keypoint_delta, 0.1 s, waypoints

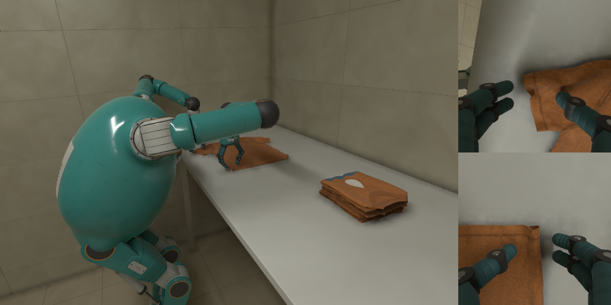R -14 456 1109, 0 100 0, -92 0 -40, 42, tips 0 -30 145, 12 29 147, -12 29 147. L -194 459 1346, 0 100 -1, 77 1 64, 50, tips 0 34 146, 12 -33 147, -12 -33 147. Base. Camera 490, -2 34 94, 100 5 0

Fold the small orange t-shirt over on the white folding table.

R500506499502500502494499499t500500500i500500500m500501500 L499505499497500497504501502t500500500i500500500m500500500 B500500500
